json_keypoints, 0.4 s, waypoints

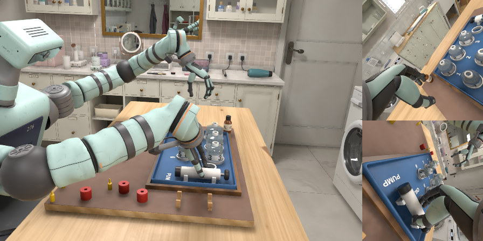R 691 -28 60, 37 5 -93, -11 99 1, 30, tips 13 18 104, 18 60 105, 3 60 105. L 633 334 158, -1 -1 -100, -99 13 1, 40, tips 13 -14 105, 18 -66 105, 3 -66 105. Base. Camera 750 -708 425, -16 93 -33, 98 18 4
{"right": {"points": [646.7, -34.0, 170.8, 694.1, -53.0, 59.4, 688.6, -3.6, 59.7], "thumb": [12.7, 18.0, 104.4], "index": [17.6, 60.2, 105.1], "middle": [2.9, 60.4, 105.3]}, "left": {"points": [634.4, 335.3, 278.4, 603.4, 338.2, 158.7, 662.5, 330.5, 158.1], "thumb": [12.5, -13.8, 104.7], "index": [17.9, -65.9, 105.3], "middle": [3.2, -66.1, 105.0]}, "base": [0.0, 0.0, 0.000]}

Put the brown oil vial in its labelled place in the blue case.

{"right": {"points": [629.7, -66.9, 219.1, 665.8, -94.4, 104.7, 671.7, -39.8, 106.6], "thumb": [12.7, 15.3, 104.4], "index": [17.6, 62.5, 105.1], "middle": [2.9, 63.4, 105.3]}, "left": {"points": [735.0, 338.9, 239.3, 704.3, 339.2, 119.5, 764.4, 338.6, 119.2], "thumb": [12.1, -13.4, 104.7], "index": [17.9, -66.3, 105.4], "middle": [3.1, -66.0, 105.0]}, "base": [0.2, 0.0, 0.000]}
